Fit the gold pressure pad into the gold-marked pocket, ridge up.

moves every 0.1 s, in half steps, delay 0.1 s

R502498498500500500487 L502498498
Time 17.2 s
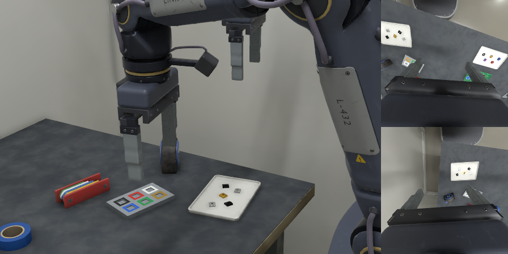C523 R525589524500600500464500407110e603522518 L484599447500600500464500407110e533523388

R498506492500498500500
R493518482500494500474
R485534471500484500500
R482548463500472500461
R478558457500458500500
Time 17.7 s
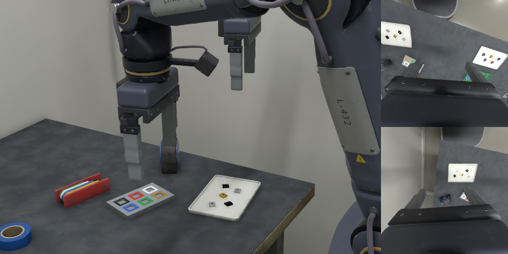C523 R522597519501600500476500403083e599522519 L484599447500600500464500407110e533523388

R478562457500450502475
R480562459500446502500
R484562461500444500487 L502500500
R484562465500444500500
R484566467500446502487
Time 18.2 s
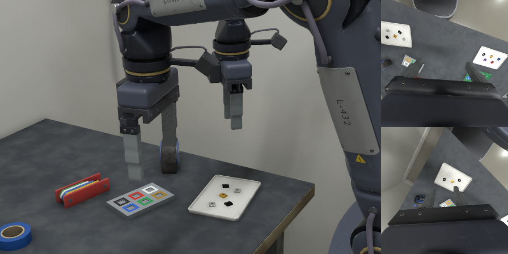C523 R516614508501600500527500404045e587524520 L484599447500600500464500407110e533523388

R484574467500448502500
R486582467500448500487
R487578475500462500500
R493566484500480502500
R499550488500492502500
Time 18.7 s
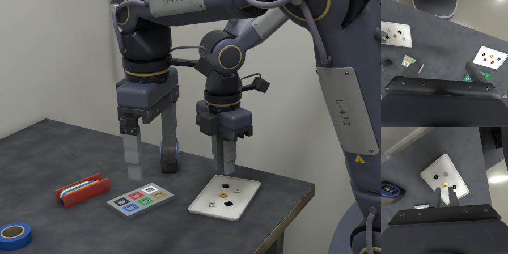C523 R512636501500600500562500421019e570529522 L484599447500600500464500407110e533523388

R500534494
R500520498
R500508500
hold
R502500500
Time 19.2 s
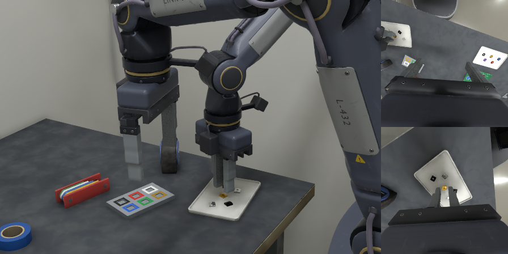C523 R512641500500600500562500422019e567530522 L484599447500600500464500407110e533523388

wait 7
R502498498
hold
hold
hold
hold
hold
hold
R502504500498498500500
R502510500
R502514502
R500514502
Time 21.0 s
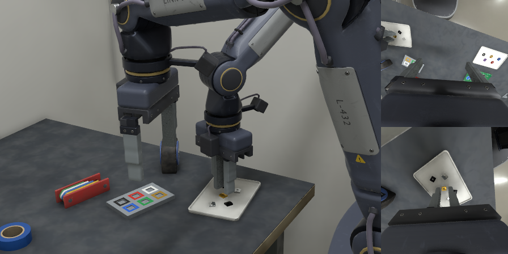C523 R512643500500600499563499422019e566531522 L484599447500600500464500407110e533523388

R500510500
R502506500
hold
hold
hold
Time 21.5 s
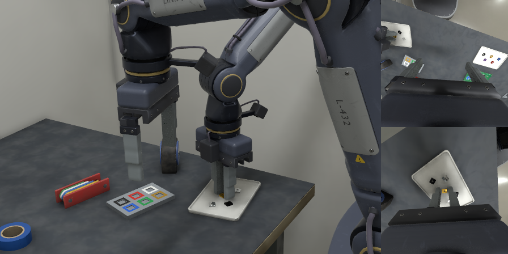C523 R512645500500600499563499422019e564532522 L484599447500600500464500407110e533523388

R500500498500500500490
hold
hold
R502498500
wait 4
R498488500
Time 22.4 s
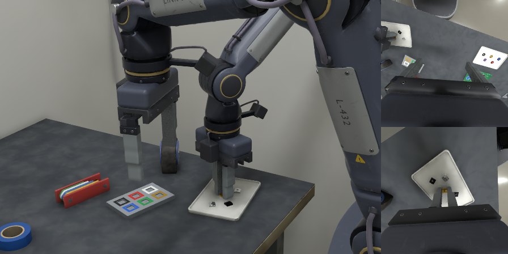C523 R512645500500600499563499422013e564532522 L484599447500600500464500407110e533523388

R490478500500504500500
R480476499500518500500
R470478501500536500500
R464482500500548500500
R462486500500556500500
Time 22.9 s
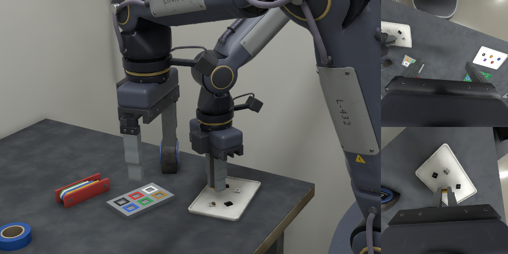C523 R507640500500600499547499412013e563531520 L484599447500600500464500407110e533523388

R462490502502560500500
R462494500502562500500
R462496500500562500500
R464498502500560502500
R464498502500560502500
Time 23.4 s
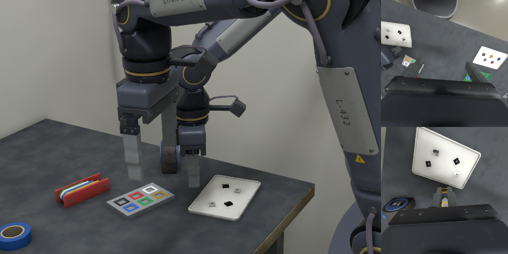C523 R496638501500600500491500400013e557533515 L484599447500600500464500407110e533523388

R464500500500560500500
R464502500500560500500
R464504500500560500500
R470506501500552500500
R474510501500542502500
